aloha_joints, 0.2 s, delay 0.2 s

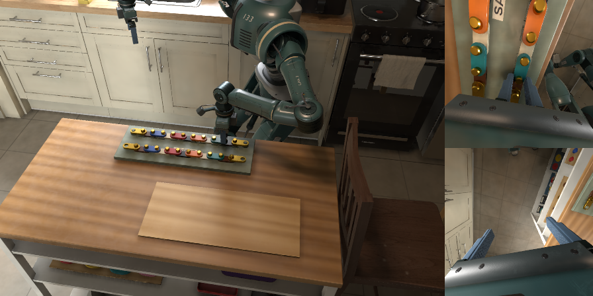R joints 112 33 -99 79 -73 97 -135, 525 -185 269, 0 0 -100, 0 100 0, 110. L joints 33 79 -48 135 -107 86 26, 296 302 51, 0 0 -100, -47 -88 0, 24. Torso joints 385. Base. Camera 639 1299 1043, -23 -67 -71, -95 32 0
[0.570, 1.375, -0.842, 2.363, -1.875, 1.504, 0.446, 0.22, 1.948, 0.581, -1.726, 1.378, -1.273, 1.686, -2.352, 1.00, 0.385, 0.000, 0.000, 0.000]

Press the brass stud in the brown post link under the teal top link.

[0.580, 1.381, -0.832, 2.371, -1.857, 1.515, 0.447, 0.21, 1.949, 0.581, -1.726, 1.378, -1.272, 1.686, -2.352, 1.00, 0.385, 0.000, 0.000, 0.000]
